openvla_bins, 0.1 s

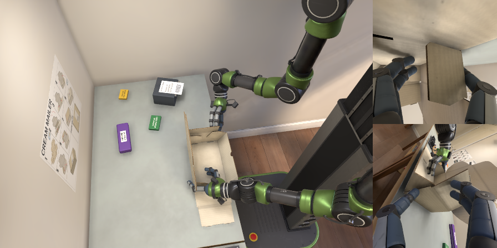R 135 16 1294, -20 92 -35, -35 -40 -85, 61, tips 0 -40 145, 12 38 146, -12 38 146. L 57 227 1223, -52 -22 82, -81 42 -41, 79, tips 0 51 146, 12 -47 145, -12 -43 147. Base. Camera 1180, -1 -54 -84

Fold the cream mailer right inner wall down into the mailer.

132 129 129 130 140 125 122 128 129 128 128 128 128 128 128 128 128 128 128 128 128 128 152 128 128 128 128 128 128 128 128 128 128 128 128
